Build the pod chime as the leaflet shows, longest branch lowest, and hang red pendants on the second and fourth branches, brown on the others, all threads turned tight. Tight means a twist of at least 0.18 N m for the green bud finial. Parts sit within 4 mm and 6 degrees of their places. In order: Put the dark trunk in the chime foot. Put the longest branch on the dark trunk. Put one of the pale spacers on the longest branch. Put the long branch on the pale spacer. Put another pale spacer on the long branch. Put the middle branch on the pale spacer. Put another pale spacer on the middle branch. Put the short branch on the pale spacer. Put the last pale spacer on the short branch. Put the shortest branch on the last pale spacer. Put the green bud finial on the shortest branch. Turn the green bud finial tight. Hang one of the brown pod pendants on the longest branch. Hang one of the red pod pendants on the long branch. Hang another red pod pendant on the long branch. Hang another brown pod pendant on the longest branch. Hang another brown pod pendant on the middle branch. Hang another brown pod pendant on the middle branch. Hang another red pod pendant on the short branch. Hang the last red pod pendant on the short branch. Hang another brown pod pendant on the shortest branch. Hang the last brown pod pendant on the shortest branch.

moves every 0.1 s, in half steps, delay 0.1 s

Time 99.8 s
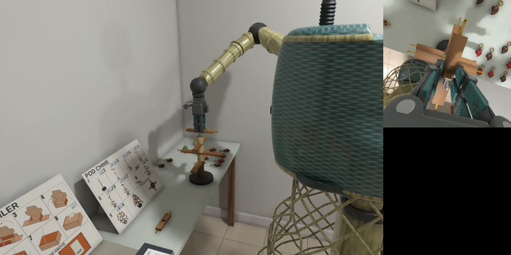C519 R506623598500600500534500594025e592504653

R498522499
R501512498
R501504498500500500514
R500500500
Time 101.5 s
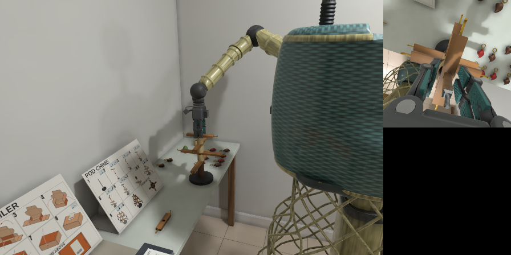C519 R506627598501600500534500594040e591505653

R500470500
R500440500
R502416504
R505408515497498501500
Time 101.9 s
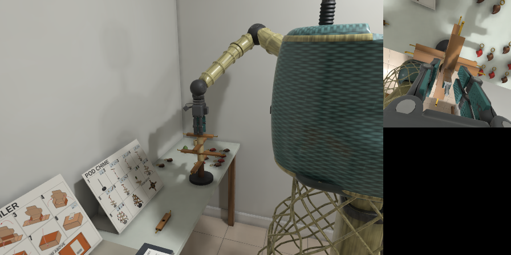C519 R506618598500600500534500594040e596500653

R507424543494496503500
R509454577491494504500e589522521
R510492603491492504500
R506522614493492505512
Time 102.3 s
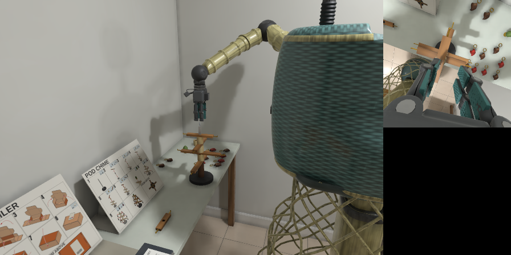C519 R508604609498600495530505595040e613503657

R500542616495494504500
R498552612499494506500
R495558608500494507500
R495562608501494505500
